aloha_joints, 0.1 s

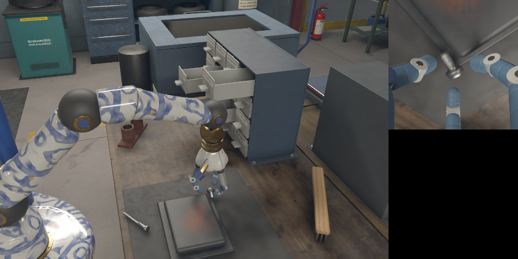R joints -22 37 18 75 -11 70 -104, 511 304 40, 0 1 -100, -82 57 0, 43, tips 0 -30 146, 26 15 147, -26 15 147. Torso joints 524. Camera 706 -448 729, -27 81 -53, 95 31 0
[-0.391, 0.642, 0.320, 1.303, -0.197, 1.221, -1.814, 0.30, 0.000, -0.030, 0.146, 0.026, 0.015, 0.147, -0.026, 0.015, 0.147, 0.524]

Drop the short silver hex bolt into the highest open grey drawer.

[-0.389, 0.648, 0.319, 1.322, -0.200, 1.196, -1.813, 0.31, 0.000, -0.030, 0.146, 0.026, 0.015, 0.147, -0.026, 0.015, 0.147, 0.524]
